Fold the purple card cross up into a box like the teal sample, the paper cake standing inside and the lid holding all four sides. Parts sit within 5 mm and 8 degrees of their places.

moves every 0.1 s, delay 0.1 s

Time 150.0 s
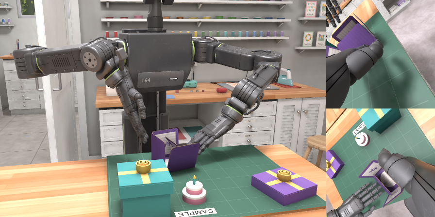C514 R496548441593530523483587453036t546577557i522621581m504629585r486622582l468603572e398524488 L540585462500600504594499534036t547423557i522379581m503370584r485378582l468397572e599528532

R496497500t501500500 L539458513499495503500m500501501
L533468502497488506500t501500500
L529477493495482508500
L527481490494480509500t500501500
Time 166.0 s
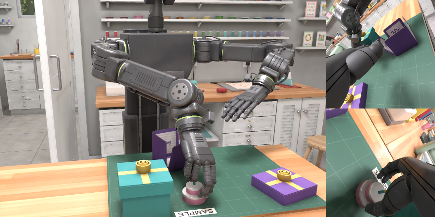C514 R519582401482598497542505409045t513511605i520568605m505568606r492534555l482533550e461524474 L557565461485598490574518565036t546424557i522379581m503371586r485378582l468397572e611523548

Rt500504500i500495500m500495500
Rt500504500i500495500m500494500
Rt500504500i500496500m500494500 Lt501500500
Rt500504500i500496500m500494500 Lt501500500
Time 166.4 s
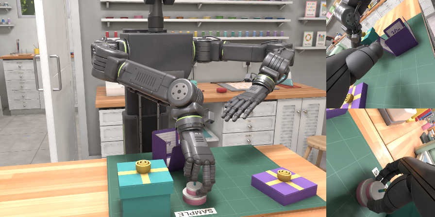C514 R519582401482598497542505409034t513515605i520562605m505562606r492534555l482533550e461524474 L557565461485598490574518565036t546423557i522379581m503371586r485378582l468397572e611523548

Rt500499500i500496500m500500499 Lt500501500
Ri500496500 Lt499500500
Rt500503499i500501500m500497499
Rt500510499i500499500m500494499r500500499l500500499
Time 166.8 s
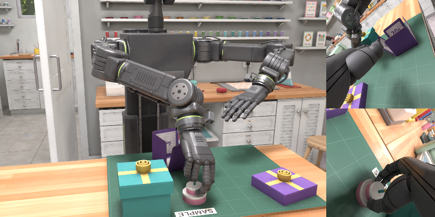C514 R519582401482598497542505409034t513514605i520559605m505561605r492534555l482533550e461524474 L557565461485598490574518565036t546424557i522379581m503371586r485378582l468397572e611523548

Rt500508499i500500499m500496500r500500497l500500498
Rt500506499 Lt501500500
Ri500498500m500496499l501500498
Rr500501498l501501498 Lt500500499
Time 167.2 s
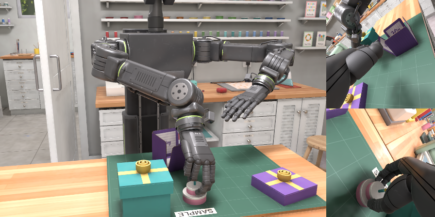C514 R519582401482598497542505409032t513516604i520560605m506561606r492534553l482533548e461524474 L557565461485598490574518565036t546424557i522379581m503371586r485378582l468397572e611523548

Lt499500500
hold
hold
R499486502r500500499
R498471502m500495499l500500499 Lt501500500
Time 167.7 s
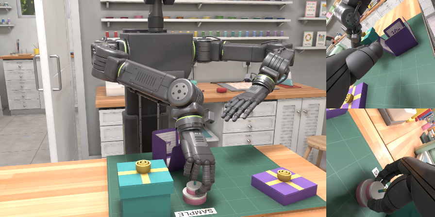C514 R519582401482598497542505409032t513516604i520559605m506560606r492535551l482534546e461523474 L557565461485598490574518565036t545424557i522379581m503371586r485378582l468397572e611523548

R498454504
R497445508t500506499
R494447523
R491456539t501507499
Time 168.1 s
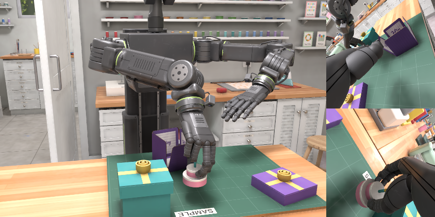C514 R518569402482598497542505409031t513515604i520559605m506560606r492535550l482534546e459517474 L557565461485598490574518565036t546424557i522379581m503371586r485378582l468397572e611523548

R487472552r500500499
R485485560
R485494563t500507499e463482504 Lt501500500
R485499565501500500500e469477507
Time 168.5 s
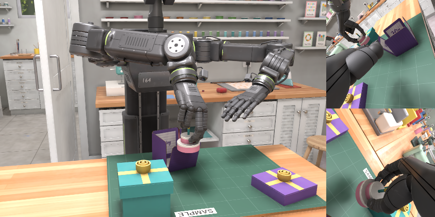C514 R515557418482598496542504409031t514516604i520559605m506560606r492535550l482534545e444507474 L557565461485598490574518565036t546424557i522379581m503371586r485378582l468397572e611523548

R486500564e475471510 Lt499500500
R486502560e482473510
R489505547e488483507
R492508532e494494503
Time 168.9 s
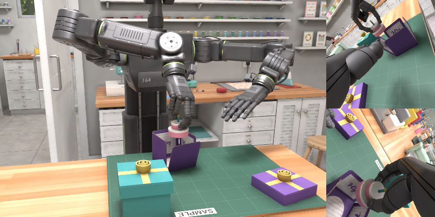C514 R510557441482598496542504409031t514516604i520559605m506560606r492535550l482534545e433496477 L557565461485598490574518565036t546424557i522379581m503371586r485378582l468397572e611523547

R495507517e498499501
Lt501500500
R499501503
hold
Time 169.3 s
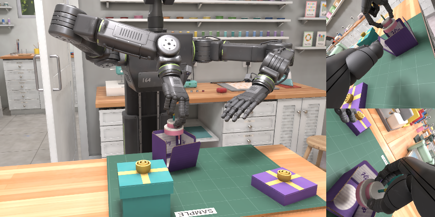C514 R508559447482598497542505409031t514516604i520559605m506560606r492535550l482534545e432496478 L557565461485598490574518565036t546424557i522379581m503371586r485378582l468397572e611523547

hold
Lt499500500
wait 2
R500499501 Lt501500500
hold
Lt500500499
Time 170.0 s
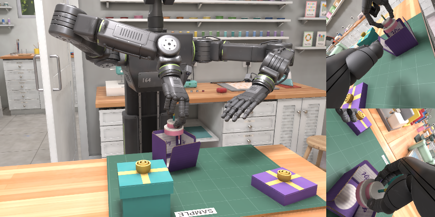C514 R509559447482598497542505409031t514516604i520559605m506560606r492535550l482534545e433496478 L557565461485598490574518565036t546423557i522379581m503371586r485378582l468397572e611523547

hold
hold
R499511501
R499523500 Lt500500501
R499534500 Lt501500501
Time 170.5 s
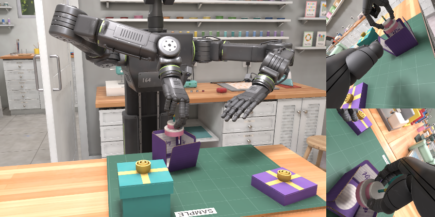C514 R509562447482598497542505409031t514516604i520559605m506560606r492535550l482534545e433497477 L557565461485598490574518565036t546423557i522379581m503371586r485378582l468397572e611523547

R499540500
R500540501 Lt500501500
R500537502 Lt499500500
R499529502
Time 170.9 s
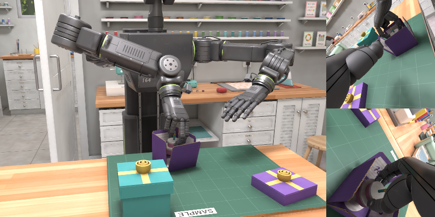C514 R509576447482598497542505409031t514516604i520559605m506560606r492535550l482534545e435504475 L557565461485598490574518565036t546424557i522379581m503371586r485378582l468397572e611523547

R499521502
R499511501
Lt501500500
R499501501
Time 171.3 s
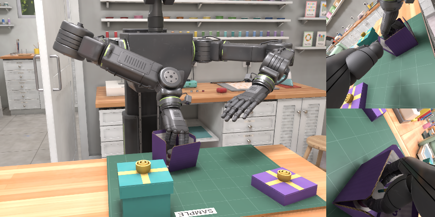C514 R509582447482598497542505409031t514516604i520559605m506560606r492535550l482534545e436507474 L557565461485598490574518565036t546424557i522379581m503371586r485378582l468397572e611523547

Lt500500499
Lt499500500
Rt499505500m500496499
Rt500502500i500499500m500499500
R499499501t500499500i500501500m500501500
Rt500499500i500502500m500502500 Lt501500500
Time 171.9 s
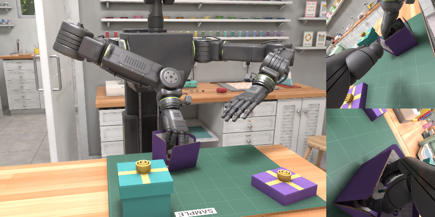C514 R509582447482598497542505409034t513514605i520561606m506562606r492535550l482534545e436507474 L557565461485598490574518565036t546424557i522379581m503371586r485378582l468397572e611523547

Rt500498500i500503500m500502500
Rt500498500i500503500m500502500
Rt500495500i500507500m500507500r500500501l500500501
Rt500497500r500500502l500499502
hold
Rr500500502l500499502
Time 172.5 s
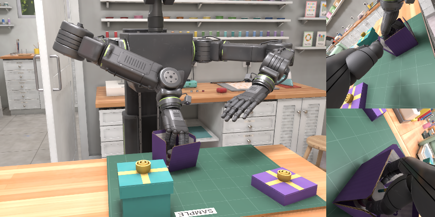C514 R509582447482598497542505409045t513510605i520567606m506568606r492534551l482533547e436507474 L557565461485598490574518565036t546423557i522379581m503371586r485378582l468397572e611523547

Rt499500500m500500499l500499502 Lt501500500
R500498501r500500502l500500501
R500497501l500500502 Lt499500500
R500496501r500500502
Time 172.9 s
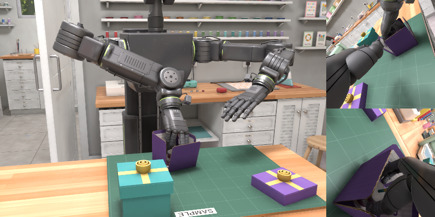C514 R509581447482598497542505409045t512510605i520568606m506568605r492534554l482533549e436507474 L557565461485598490574518565036t547423557i522379581m503371586r485378582l468397572e611523547

R499493501 L497500503
R499486501 L489503511
R499476501r500499501 L478506521e503496505
R499464501 L467510532t501500500e505494507
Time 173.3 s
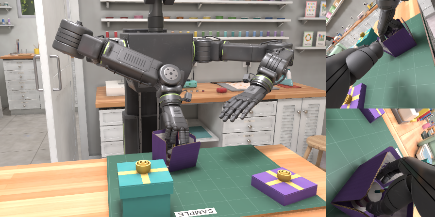C514 R509577447482598497542505409045t512510605i520568606m506568605r492534555l482533550e435505474 L554567464485598490574518565036t546423557i522379581m503371586r485378582l468397572e612522549

R499455501 L459512540e504494507
R497448500500500499500e496485505 L454514545e502495505
R492447500500500497500e483477511 L452514546e500496501
R474459499500499492500 L451515546t499500500
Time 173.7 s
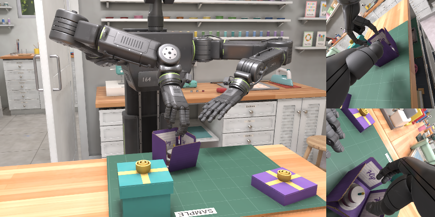C514 R508560447483599497542504409045t512510605i520568606m506568605r492533556l482533550e431498477 L539571478486598489573518565036t547423557i522379581m503371586r485378582l468397572e613520551

R455474497500499486500 L450515542
R440487496500499482500 L447514528
R435495496500499480500 L445514510t501500500
R436499496500499480500 L447513492
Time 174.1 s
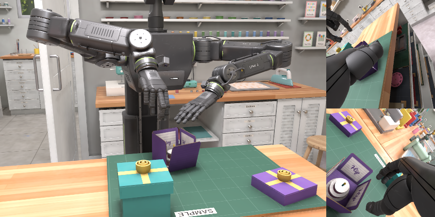C514 R491553446502600496543496410045t512510605i520568606m506568605r492533556l482533550e406501486 L521577489485598490574518565036t546423557i522379581m503371586r485378582l468397572e609524544

R440501497500499481500 L452511481t500501500
R451501497500499484500 L461508479t499500500
R464500499500500488500 L471506482
R480499500 L483504490
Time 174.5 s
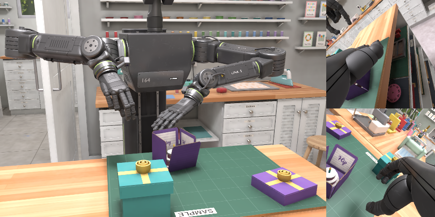C514 R473554444523597497543487411045t512510605i520568606m506568605r492533556l482533550e385512500 L506580482485598490574517565036t546424557i522379581m503371586r485378582l468397572e598529531

hold
L499500499t501500500
hold
hold
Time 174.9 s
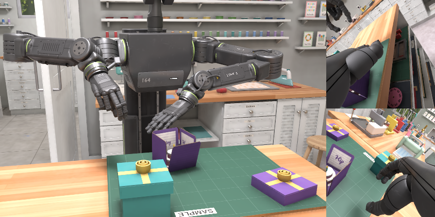C514 R471554444525597497542486410045t512510605i520568606m506568605r492533556l482533550e384514503 L505581480485598490574518565036t546424557i522379581m503371586r485378582l468397572e596530529

L503499498
L505499495t499500500e501494500
L506499493e501494500
L505499493e500494499
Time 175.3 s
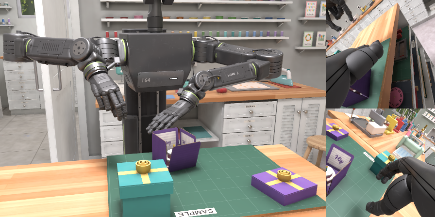C514 R471554444525597497542486410045t512510605i520568606m506568605r492533556l482533550e384513503 L506581479485598490574518565036t546423557i522379581m503371586r485378582l468397572e597529529

L504499495t501500500
L503499496
Lt500500499
hold
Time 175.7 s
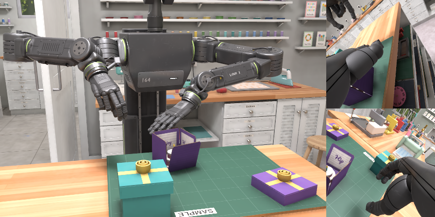C514 R471554444525597497542486410045t512510605i520568606m506568605r492533556l482533550e384513503 L507581477485598490574518565036t546423557i522379581m503371586r485378582l468397572e596528529

L501500506
L504499512
L515494519
L530488524t501500501
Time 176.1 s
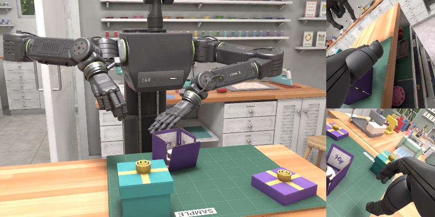C514 R471554444525597497542486410045t512510605i520568606m506568605r492533556l482533550e384513503 L508580480485598490574518565036t546423557i522379581m503371586r485378582l468397572e599528531

L542483525
L550481522t500500501
L553482508t499500500
L554482493
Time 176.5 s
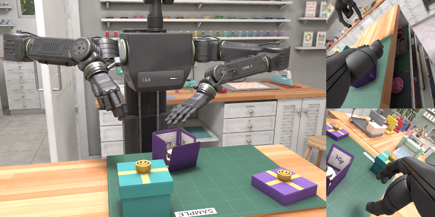C514 R471554444525597497542486410045t512510605i520568606m506568605r492533556l482533550e384513503 L524574487485598489574518565036t546423557i522379581m503371586r485378582l468397572e610523546

L554483480
L553484474
L551484473t501500500
L548485475e504500509
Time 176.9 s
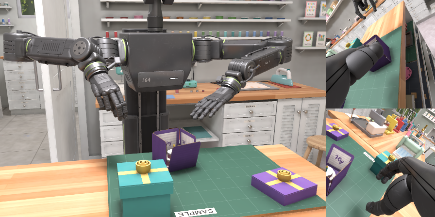C514 R471554444525597497542486410045t512510605i520568606m506568605r492533556l482533550e384513502 L540570480485598490574518565036t546423557i522379581m503371586r485378582l468397572e613519553

L539488480e502499505
L529491486
L516495492500500500500t499500500
L507497497
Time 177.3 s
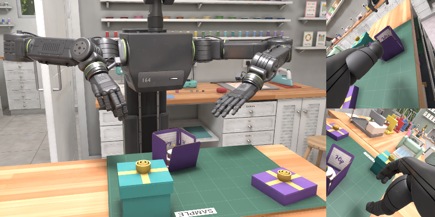C514 R471554444525597497542486410045t512510605i520568606m506568605r492533556l482533550e384514503 L553566473485598490574518565036t547423557i522379581m503371586r485378582l468397572e615519555

hold
Lt501500500
hold
hold
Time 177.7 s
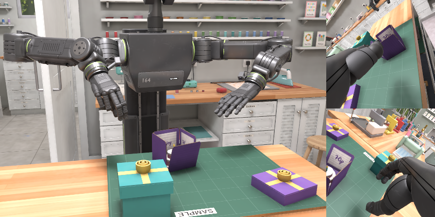C514 R471554444525597497542486410045t512510605i520568606m506568605r492533556l482533550e384514503 L554565472485598490574518565036t547423557i522379581m503371586r485378582l468397572e615519555

Lt506504504i500504505m500502502r500501501
Lt517520518i499509510m501511510r501521515l501506506
Lt512543534i498522518m501522516r503559517l506534516
Lt487563541i498523517m502532516r505581488l512563501
Lt450567529m501525510r505563459l512560474
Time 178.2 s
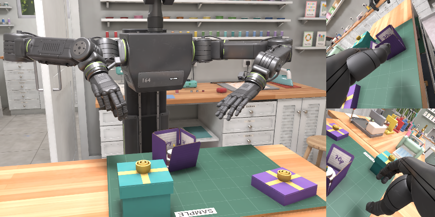C514 R471554444525597497542486410045t512510605i520568606m506568605r492533556l482533550e384514503 L554565472485598490574518565048t563451583i521394596m504388599r487420601l473418585e615519555

Lt456546513i499512506m501516504r503528459l505536467
Lt470525500m500507501l505509478
Lr500500494l503500493
L501499500500499501500t495498500i500504501m500504500l501499495
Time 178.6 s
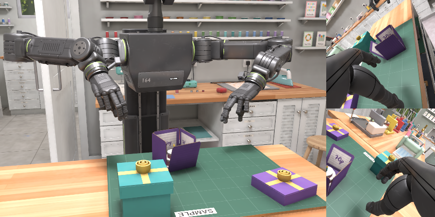C514 R471554444525597497542486410045t512510605i520568606m506568605r492533556l482533550e384514503 L554565472485598490574518565081t518506605i520410604m505409606r492466558l481468555e615519555

L503498492500494503500t498489501i500509502m500509500
L506496482501488506500t499488501i500513501m500512500r500500499
L508495475502483509500t500489500i500512500m500511500
L509495473503482510500t500491500i500510500m500511500
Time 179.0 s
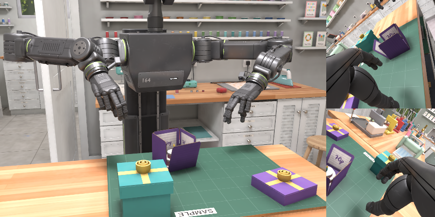C514 R471554444525597497542486410045t512510605i520568606m506568605r492533556l482533550e384514503 L556565468481598490567521572065t513498605i520422606m505420605r491466556l482467550e614520554

L509495472503481510500t499500500i500499500m500501500
L509495472502481510500t500489499i500505500m500507499r500500499l501500499
L509494472502481510500t500499500i500501500m500502500r501500500l501500500e494494489
L510494473502480510500t500498500i500503500m500505500r500500501
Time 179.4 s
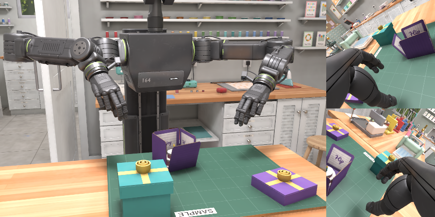C514 R471554444525597497542486410045t512510605i520568606m506568605r492533556l482533550e384514503 L558563459473595489549524584054t512493605i520426606m505426605r491466555l482467550e613520551

L510495472502480510500t500497500m500502500r500500501
L510496472502480510500t501481497i500508499m500509498r500500498l500500499
L509496471502481510500t500500499i500501500m500502500r500500499l499500500
L510497470502481510500t500505500i500501500l500500501
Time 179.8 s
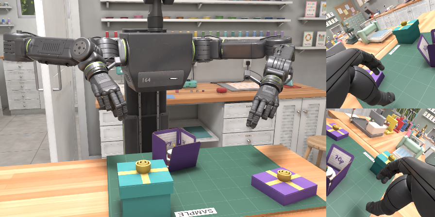C514 R471554444525597497542486410045t512510605i520568606m506568605r492533556l482533550e384513503 L562561447463591483521526594034t513480604i520433605m505434604r492466555l482467549e609517545

L509499470502481509500m500497501r500500501l500500501
L510499469502481510500
L510501468502481510500e483494478
L511501467502480510500
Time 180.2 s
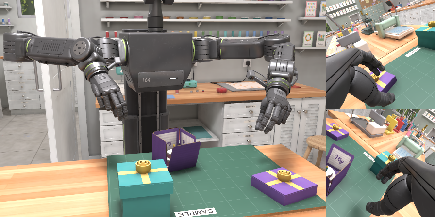C514 R471554444525597497542486410045t512510605i520568606m506568605r492533556l482533550e384513503 L565561436457587477496524597045t513489604i520432606m505432605r492466555l482467550e605516538

L510502467502480509500
L511502467502480509500
L510503466503481509500
L510503467503481510500
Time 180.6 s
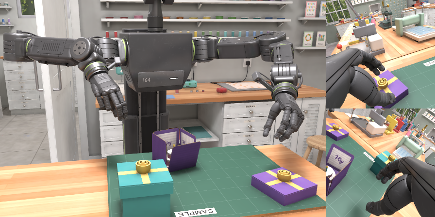C514 R471554444525597497542486410045t512510605i520568606m506568605r492533556l482533550e384513503 L568562424453582469471519594045t513489605i520432606m505432605r492466555l482467550e597515530

L509503470502482509500
L508502475501485507500
L505501485501490504500
L503501494
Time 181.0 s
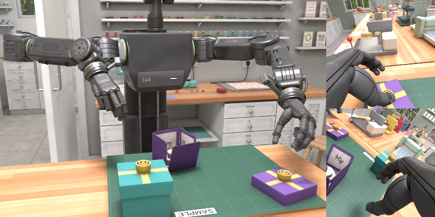C514 R471554444525597497542486410045t512510605i520568606m506568605r492533556l482533550e384513503 L571563413451578462451512587045t513489605i520432606m505432605r492466555l482467550e590517523

hold
hold
L500499502
L499501501
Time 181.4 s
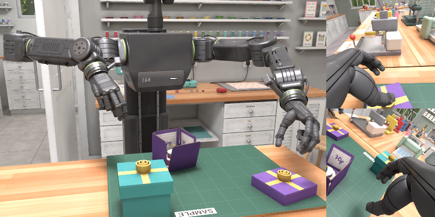C514 R471554444525597497542486410045t512510605i520568606m506568605r492533556l482533550e384513503 L572563412451578461449511585045t513489605i520432606m505432605r492466555l482467550e589518523

L498511500
L497523500
L497532500e491519494
L498535500e489520492
